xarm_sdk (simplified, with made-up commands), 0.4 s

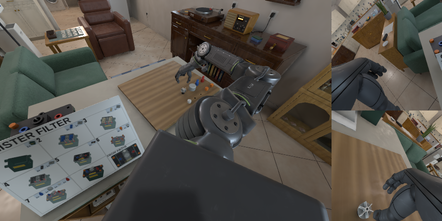R 261 -646 937, 0 0 -100, 93 37 0, 42, tips 13 12 105, 20 67 105, 5 67 105, -8 34 56, -18 33 50. L 514 241 1244, 0 0 -100, -100 0 0, 81, tips 13 10 103, 18 -89 104, 3 -90 105, -11 -90 102, -24 -88 86. Base. Head -63 52. Camera 86 -69 1404, 28 -55 -78, -89 -45 0
right.set_servo_cartesian([260.7, -645.9, 937.3, 180.0, 0.0, 112.0])
right.set_gripper_position(444)
right.move_thumb(12.5, 11.8, 104.8)
right.move_index(19.7, 66.6, 105.0)
right.move_middle(5.0, 66.6, 105.5)
right.move_ring(-8.3, 33.6, 55.7)
right.move_little(-18.2, 33.0, 49.8)
left.set_servo_cartesian([514.2, 241.3, 1244.0, 179.9, 0.1, -90.0])
left.set_gripper_position(850)
left.move_thumb(12.7, 10.3, 103.3)
left.move_index(17.8, -89.0, 104.3)
left.move_middle(3.3, -89.5, 105.2)
left.move_ring(-10.6, -90.1, 102.1)
left.move_little(-23.7, -87.9, 85.7)
base.move(0.0, 0.0, 0.0)
head.move(-63.1, 51.6)

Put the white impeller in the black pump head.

right.set_servo_cartesian([253.2, -649.0, 893.0, 180.0, 0.1, 112.0])
right.set_gripper_position(442)
right.move_thumb(13.0, 12.1, 104.2)
right.move_index(19.7, 65.7, 105.5)
right.move_middle(5.0, 66.0, 105.0)
right.move_little(-17.9, 33.0, 49.1)
left.set_servo_cartesian([514.3, 241.8, 1243.8, 179.9, 0.0, -90.0])
base.move(0.0, 0.1, 0.0)
head.move(-63.0, 51.6)
